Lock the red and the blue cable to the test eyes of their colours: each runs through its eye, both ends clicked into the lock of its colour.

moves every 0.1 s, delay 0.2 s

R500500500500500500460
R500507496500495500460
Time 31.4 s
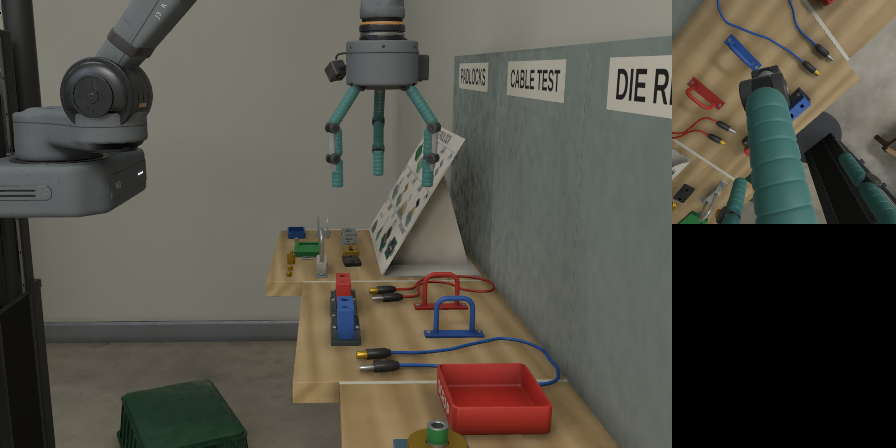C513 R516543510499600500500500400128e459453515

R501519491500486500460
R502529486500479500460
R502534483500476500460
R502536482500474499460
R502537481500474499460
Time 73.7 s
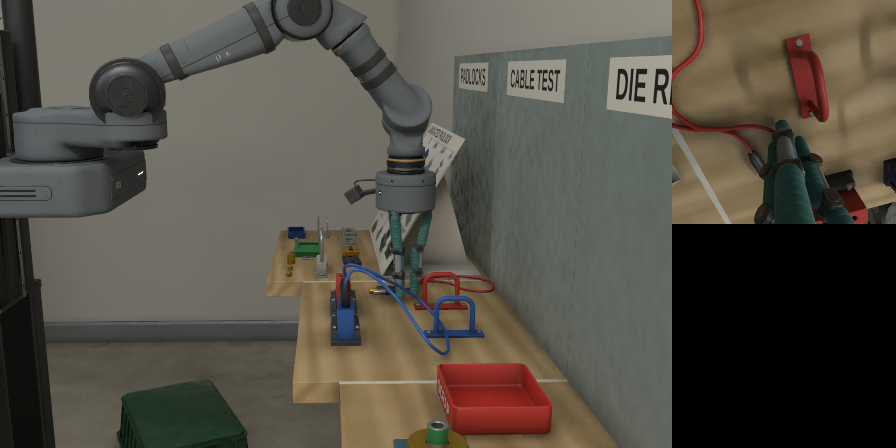C513 R529594550500600499557499418018e486481542

R508497506498473500500
R509498506498473500500
R509499506498473501500
R509500506498473501500
R509500506499473501500
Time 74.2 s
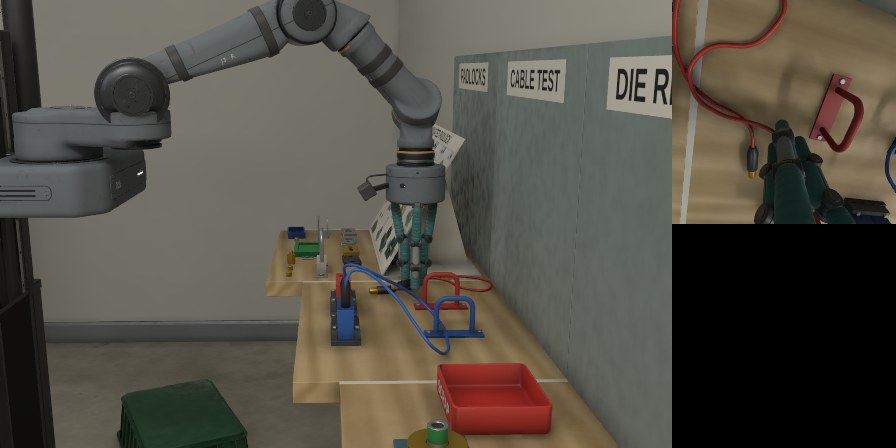C513 R534592553500600496591499458018e488483546

R508501506499473501500
R508501505498473501500
R508502505498473501500
R508503505498474502500
R507504498498477502500
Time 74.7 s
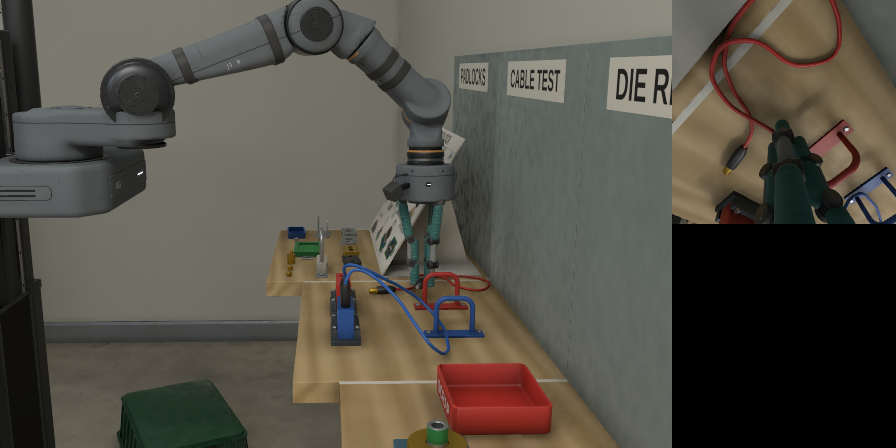C513 R538593557500600493600501509018e490487550

R505505492498482501500
R503505485497490500500
R501504481497497500500
R500504481497500500500
R500504483498500500500
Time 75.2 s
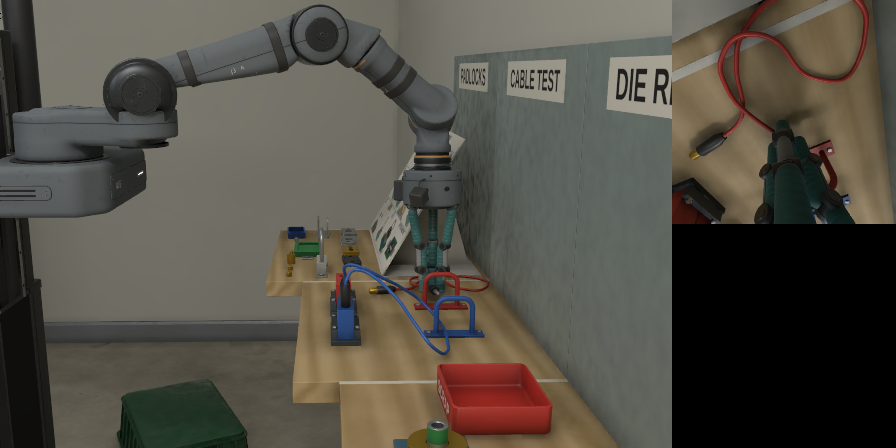C513 R541595551500599488593504535018e492490549

R500502490
R500500496499500500500
hold
hold
hold
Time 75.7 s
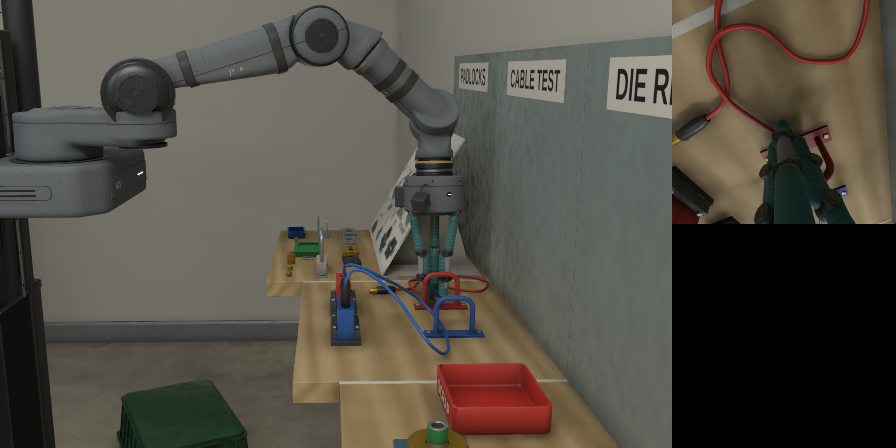C513 R541596546500599486593505535018e492491547

hold
R500500500500500500510
R500500501500500500507
hold
R500500500
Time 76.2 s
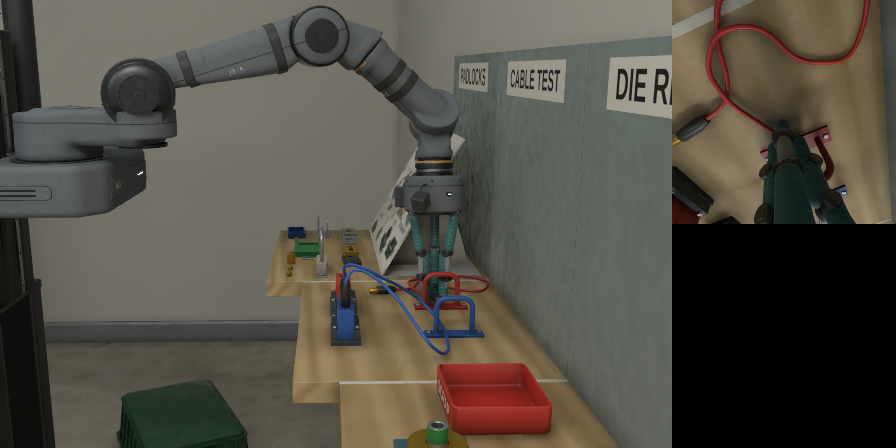C513 R541596546500599486593505535022e492491547

R500490500501501500500
R500474502501504499500
R501465499502510498500
R502467493504519497500
R504476484505525496500
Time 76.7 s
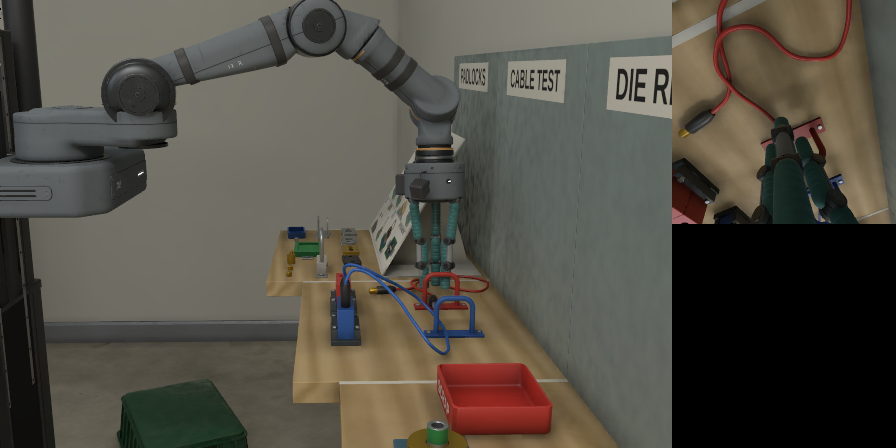C513 R541587547501599488596502528025e490484546

R506483475505527496500
R506491476506527497500
R507499479506527497500
R507503482506524498500
R505505485505520498500
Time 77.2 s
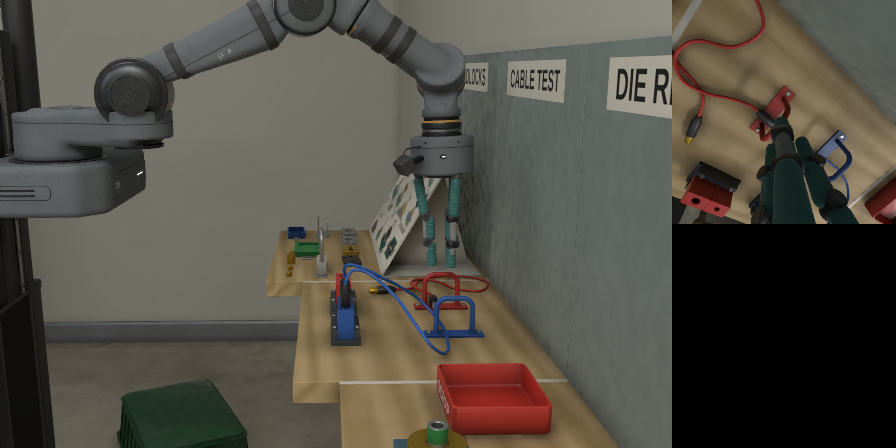C513 R544579536504600496598495478025e488479535

R503504490503514499500
hold
R501500501
hold
R500500499500500499500
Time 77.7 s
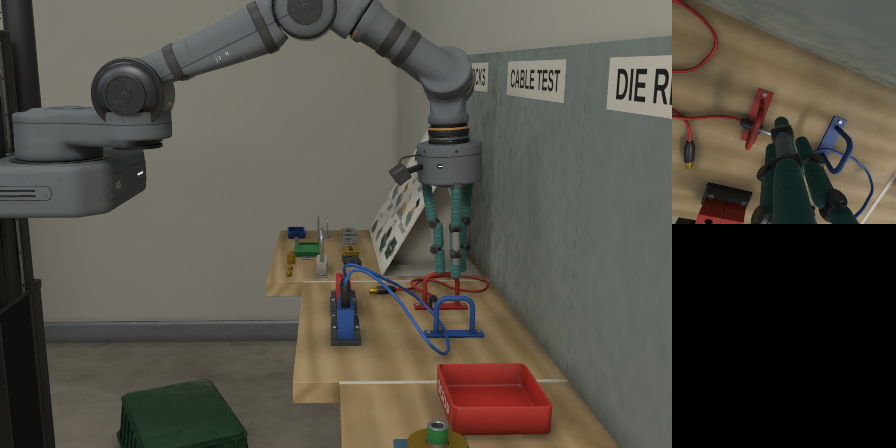C513 R546581532505600500591496458025e489481531

hold
hold
hold
hold
R489514501500507503492
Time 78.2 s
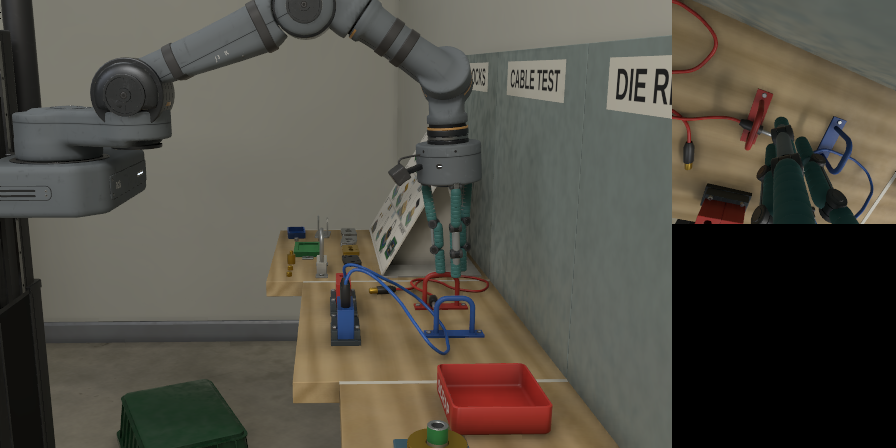C513 R546581532506600500591495458025e489480531

R480527502500514506500
R484533502500512504500
R491532501500506502500
R496524500e504516497
R499515500
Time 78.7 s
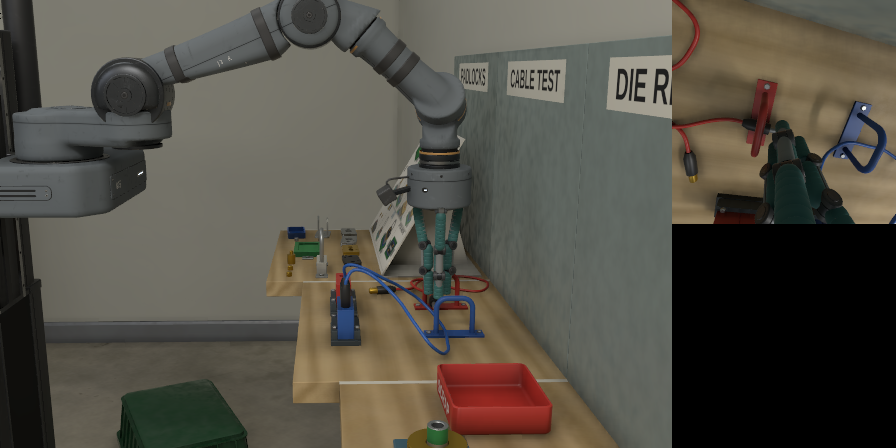C513 R539594532500600500583500444017e491486532

R500507499
hold
hold
hold
hold
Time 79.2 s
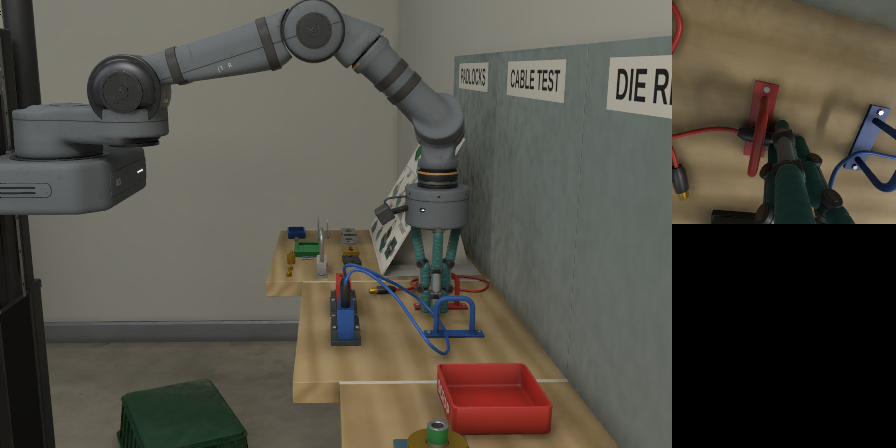C513 R539598533500600500583500444017e492489531

hold
R500500500500500500483
hold
hold
hold
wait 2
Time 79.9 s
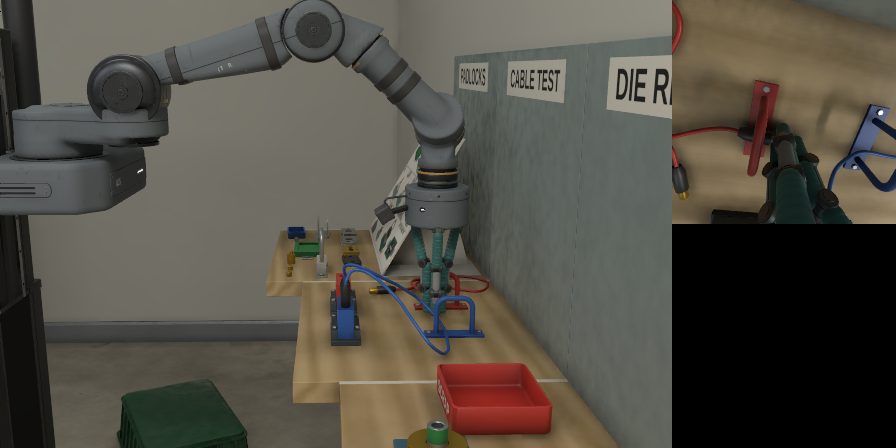C513 R539598532500600500583500444009e492489531

hold
hold
hold
hold
R496499487500508500500
R493498475500517500500
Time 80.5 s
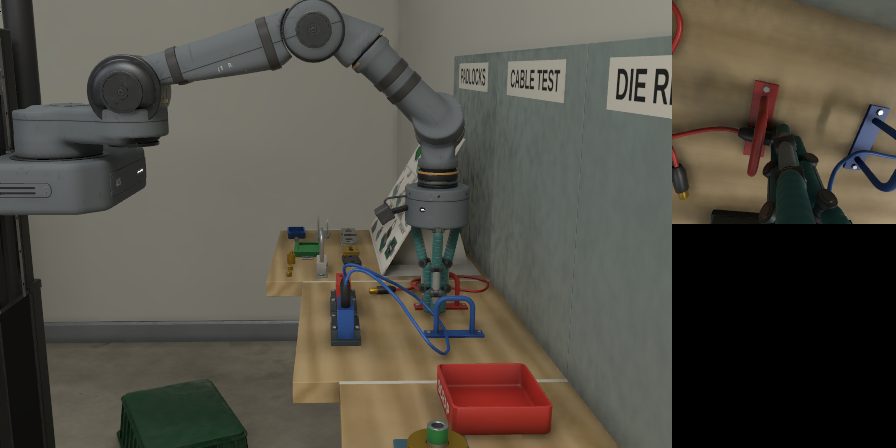C513 R539598532500600500583500444008e492489531

R490498478501522500500
R488499488501523500500
R488499496500524500500
R488499498499524501500
R487500498500524501500
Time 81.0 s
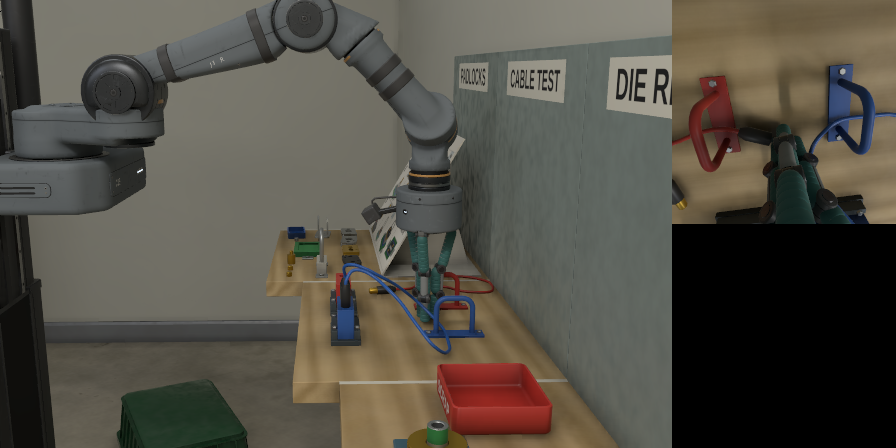C513 R534597524500600501555500416008e489484525

R486501499500525500500
R484501501500525500500
R482501504500524501500
R482501505500524501500
R481501505500524500500
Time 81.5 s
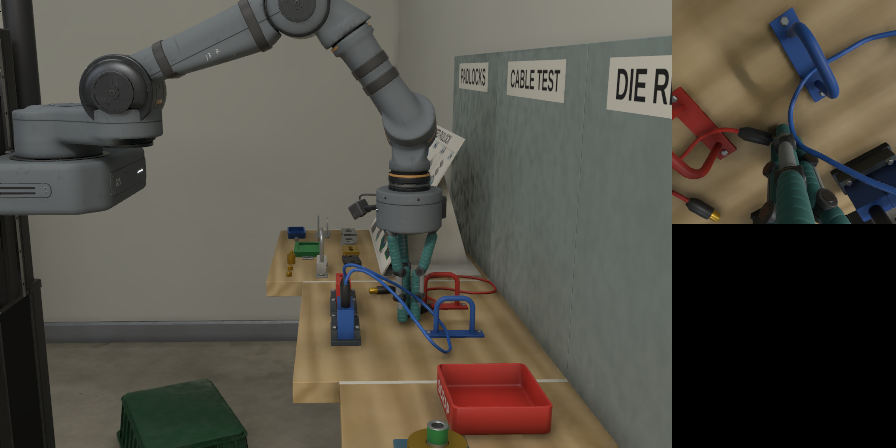C513 R525597524500600500511500401008e486479525

R484501504501520500500
R488501503501515501500
R493501502500508501500
hold
R500500500500500500500
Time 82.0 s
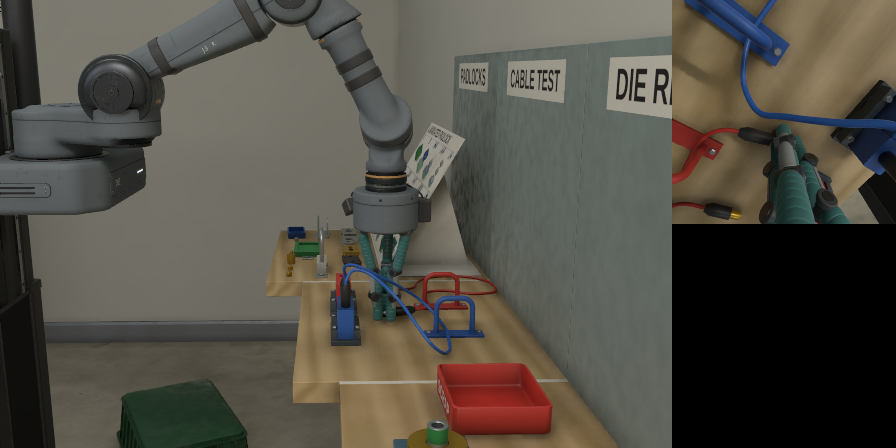C513 R518598526499600501478500402008e484476526

hold
R500500499500500500512
hold
hold
hold
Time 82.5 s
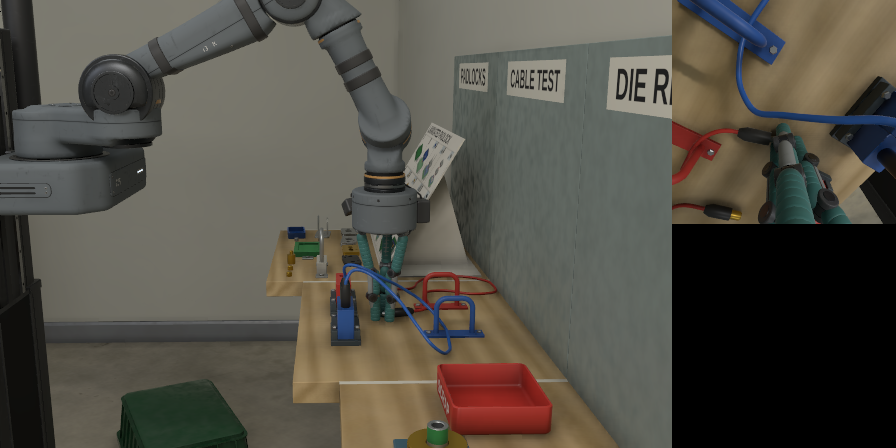C513 R518598526499600500478500402016e484476526

hold
hold
R503490501500495500514
R505480502500489499500
R507482503500483499500
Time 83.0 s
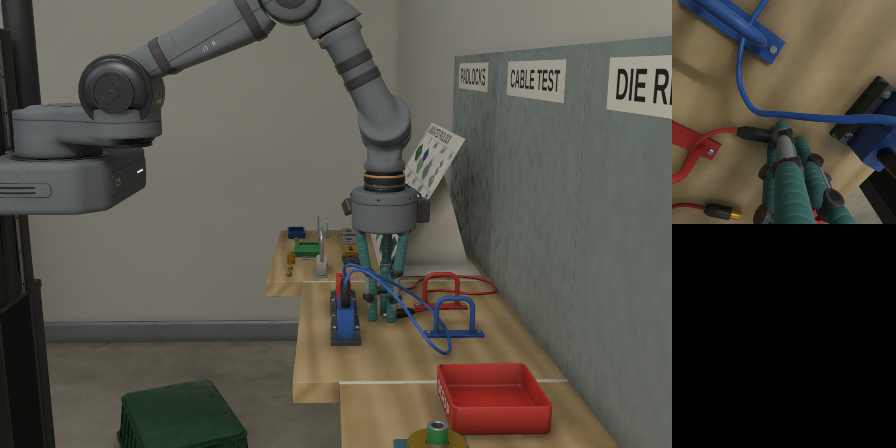C513 R518596526499600500481500402020e484475526

R509490503500478500500
R511494503500475500500
R511495503500475500500
R511495503500475500500
R510495503499475500500
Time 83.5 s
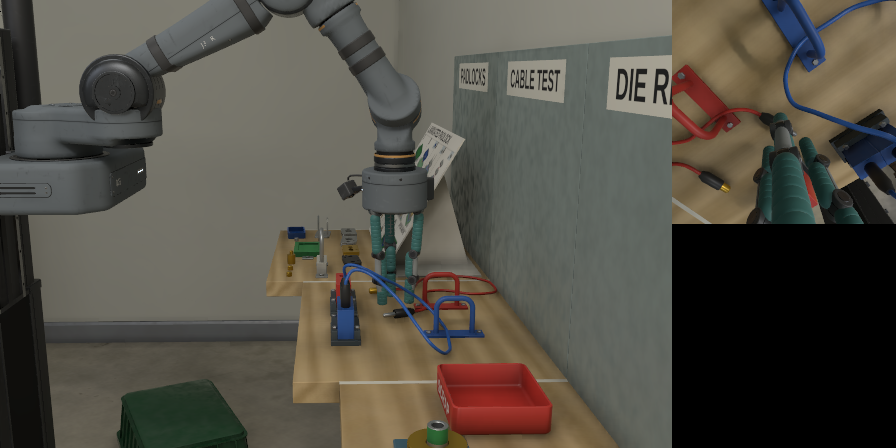C513 R523590528500600501522501402034e483473527

R510496503499475500500
R510496504500476500500
R509496503500480499500
R507497501500485499500
R503499500500492500500
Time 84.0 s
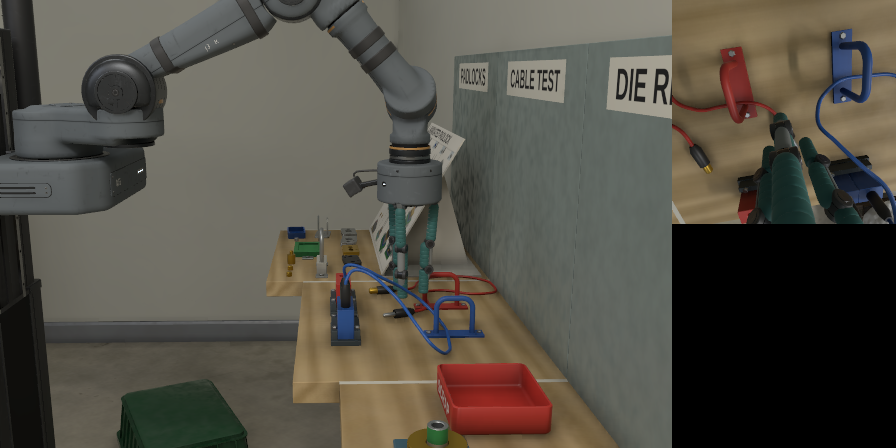C513 R529587530500600500563500422034e484475528

R501500500
hold
R500500500500500500500
hold
R500501500500501500500
R499508499500509500500
R498516498500516500500
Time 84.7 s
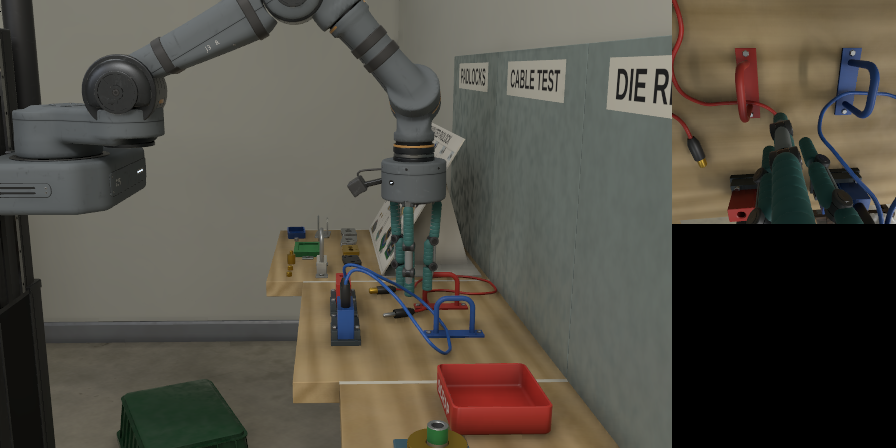C513 R530587530500600500568500427034e485475528

R498519498500514500500
R499518499500508500500
R499514500500504500500
R500511500
R500507500
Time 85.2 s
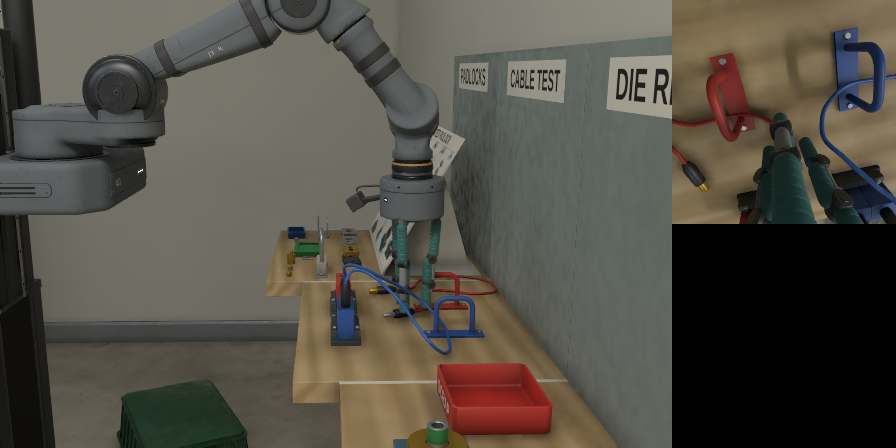C513 R529596529500600500552500415034e487480528

hold
hold
R500501500500500500490
R500501500500500500490
R500501500500500500490
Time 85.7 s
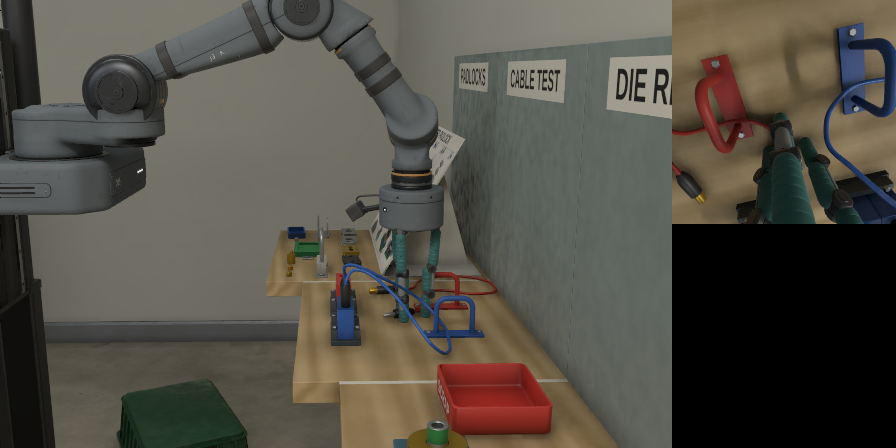C513 R529598529500600500552500414034e488481528

R500501501500500500469
hold
hold
hold
hold
